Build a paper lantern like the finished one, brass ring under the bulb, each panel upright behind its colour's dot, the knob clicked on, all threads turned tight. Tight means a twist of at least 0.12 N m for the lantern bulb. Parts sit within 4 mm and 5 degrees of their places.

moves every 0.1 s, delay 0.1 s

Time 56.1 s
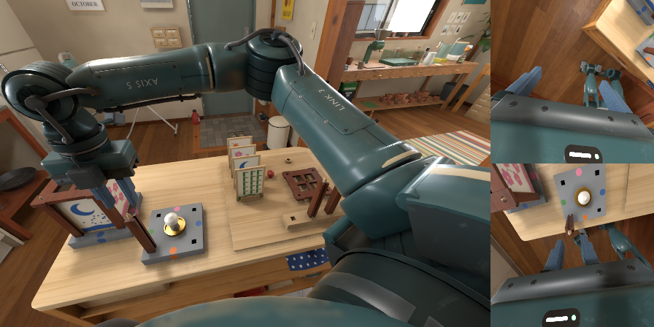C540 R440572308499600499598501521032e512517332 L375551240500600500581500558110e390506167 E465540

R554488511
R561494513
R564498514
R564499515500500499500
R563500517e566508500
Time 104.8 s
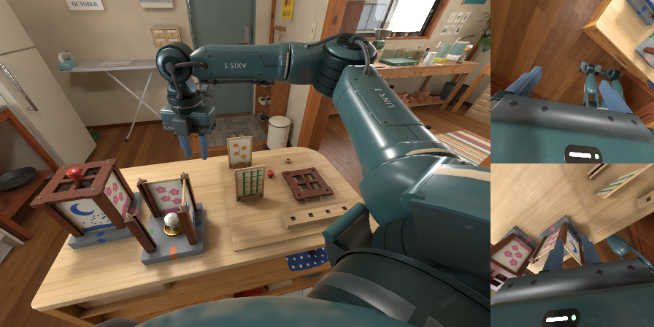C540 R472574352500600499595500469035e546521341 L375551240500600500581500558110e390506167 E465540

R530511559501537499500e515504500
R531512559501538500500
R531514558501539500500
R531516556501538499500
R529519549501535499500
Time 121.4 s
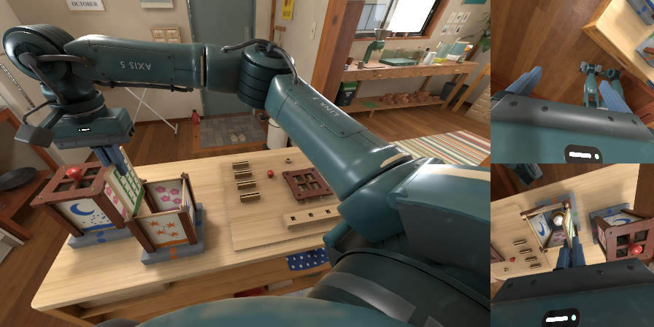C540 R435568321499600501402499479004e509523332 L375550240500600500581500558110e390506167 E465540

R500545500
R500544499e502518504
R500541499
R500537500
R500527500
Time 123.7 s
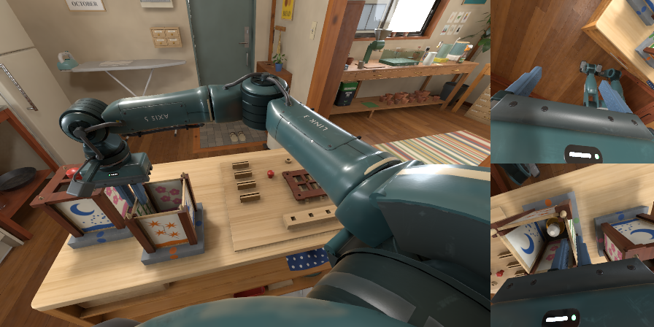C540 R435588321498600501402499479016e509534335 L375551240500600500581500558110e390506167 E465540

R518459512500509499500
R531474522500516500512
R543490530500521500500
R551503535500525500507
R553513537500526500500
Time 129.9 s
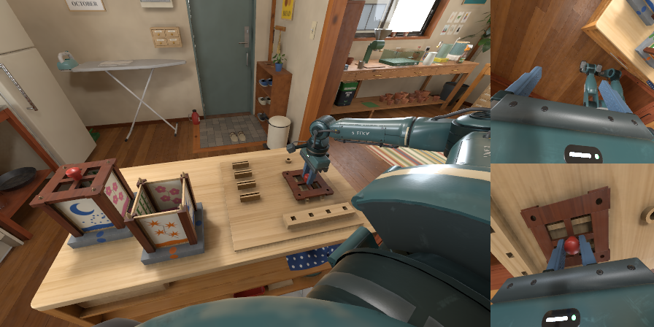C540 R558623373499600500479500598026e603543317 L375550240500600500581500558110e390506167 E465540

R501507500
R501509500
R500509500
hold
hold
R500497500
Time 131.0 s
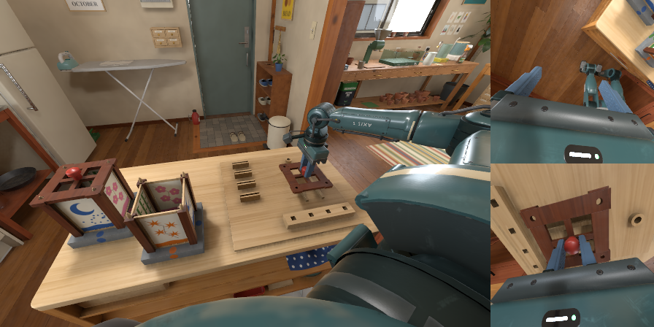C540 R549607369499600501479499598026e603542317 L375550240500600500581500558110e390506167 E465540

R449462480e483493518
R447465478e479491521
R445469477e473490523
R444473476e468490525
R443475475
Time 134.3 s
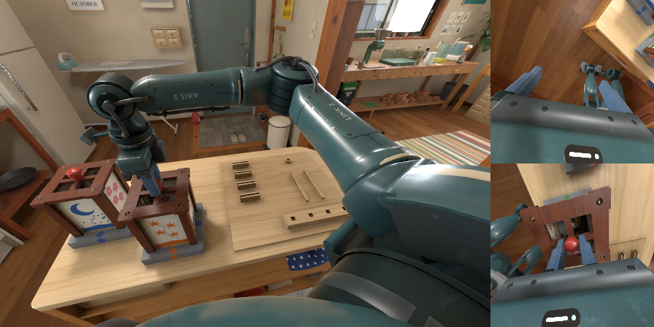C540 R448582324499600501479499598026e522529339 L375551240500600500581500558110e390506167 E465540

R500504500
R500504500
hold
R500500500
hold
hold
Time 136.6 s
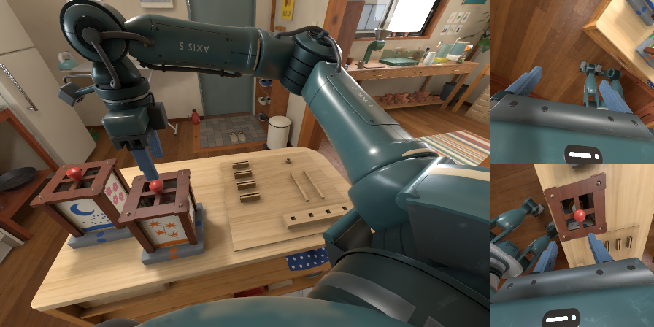C540 R459558317499600501479499598058e530518339 L375551240500600500581500558110e390506167 E465540

R520487488
R511493493
hold
hold
hold
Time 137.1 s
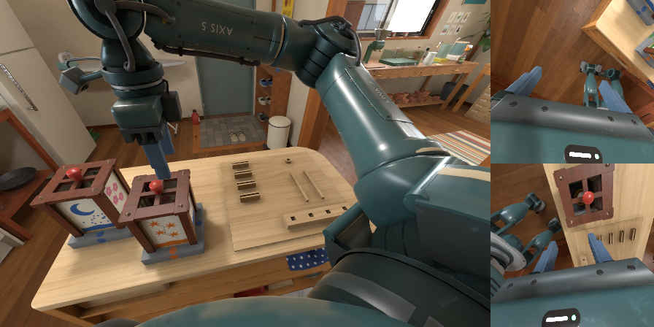C540 R465554314499600501479499598058e534516339 L375551240500600500581500558110e390506167 E465540

hold
hold
hold
hold
hold
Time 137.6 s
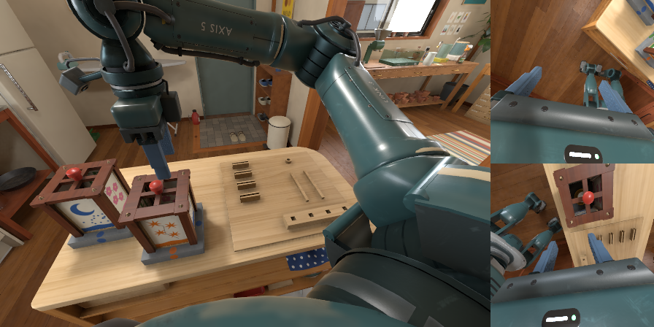C540 R465554314499600500479499598058e534516339 L375551240500600500581500558110e390506167 E465540

hold
hold
hold
hold
hold
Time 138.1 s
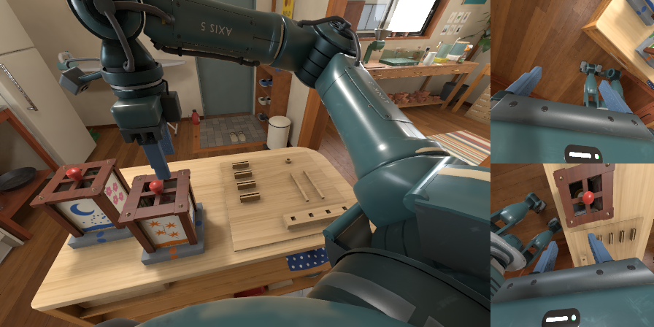C540 R465554314499600500479499598058e534516339 L375551240500600500581500558110e390506167 E465540

done
